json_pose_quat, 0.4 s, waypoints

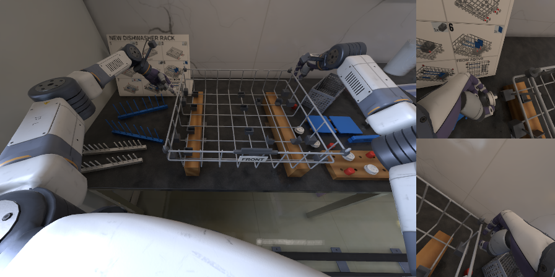R 846 -192 169, 30 9 -95, 92 25 31, 5, tips 15 33 124, 15 61 125, 6 43 74, -10 40 66, -22 39 60. L 689 373 89, -19 -74 -65, -84 -23 50, 18, tips 15 -24 124, 15 -67 125, 7 -45 63, -10 -43 56, -22 -42 51. Base. Camera 122 21 512, 59 17 -79, 28 -96 0
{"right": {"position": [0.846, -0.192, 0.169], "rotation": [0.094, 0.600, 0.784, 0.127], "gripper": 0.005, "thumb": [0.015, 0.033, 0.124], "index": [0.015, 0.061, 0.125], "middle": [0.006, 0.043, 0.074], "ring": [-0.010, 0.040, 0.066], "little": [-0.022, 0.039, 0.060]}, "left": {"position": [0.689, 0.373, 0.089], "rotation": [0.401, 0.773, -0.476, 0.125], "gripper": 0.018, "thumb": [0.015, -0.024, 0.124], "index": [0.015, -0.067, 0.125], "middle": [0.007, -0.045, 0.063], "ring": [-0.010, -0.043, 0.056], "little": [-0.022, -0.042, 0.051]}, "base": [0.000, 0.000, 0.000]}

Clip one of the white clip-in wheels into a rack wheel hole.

{"right": {"thumb": [0.015, 0.032, 0.124], "index": [0.015, 0.062, 0.125]}, "left": {"position": [0.691, 0.368, 0.090], "rotation": [0.399, 0.775, -0.473, 0.127], "gripper": 0.002, "thumb": [0.017, -0.038, 0.121], "index": [0.017, -0.054, 0.122], "ring": [-0.011, -0.044, 0.055], "little": [-0.021, -0.041, 0.051]}}
